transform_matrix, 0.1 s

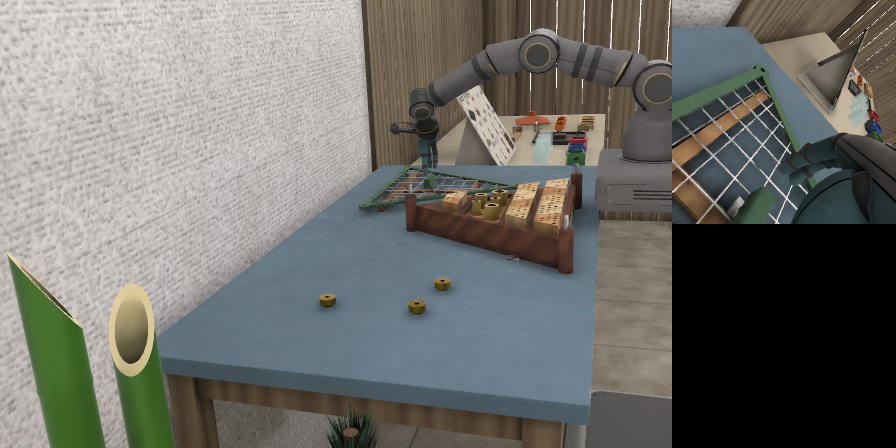R 611 -123 69, 0 0 -100, 1 -100 0, 75, tips 12 -5 105, 20 83 105, 6 83 106. Base. Camera 142 1722 491, 36 -89 -28, -93 -36 -8
matrix: 1.000 0.010 -0.002 0.611 0.010 -1.000 0.002 -0.123 -0.002 -0.002 -1.000 0.069; gripper: 0.075; thumb: 0.012 -0.005 0.105; index: 0.020 0.083 0.105; middle: 0.006 0.083 0.106
base: 0.000 0.000 0.000

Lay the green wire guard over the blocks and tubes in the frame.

matrix: 1.000 0.011 -0.002 0.611 0.011 -1.000 0.002 -0.122 -0.002 -0.002 -1.000 0.058; gripper: 0.076; middle: 0.006 0.084 0.106
